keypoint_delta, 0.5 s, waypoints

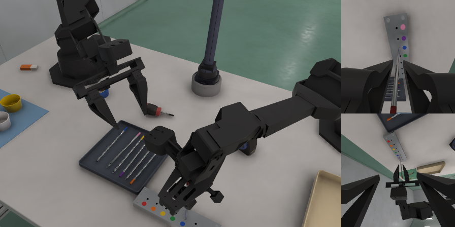R -84 424 470, 46 71 -53, 77 -2 64, 66. L 31 545 354, -13 98 17, -66 4 -75, 18. Camera 637, 0 66 75, 100 0 0

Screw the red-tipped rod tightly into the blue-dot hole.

R500500500504500503497500497 L507497520522501447454503463
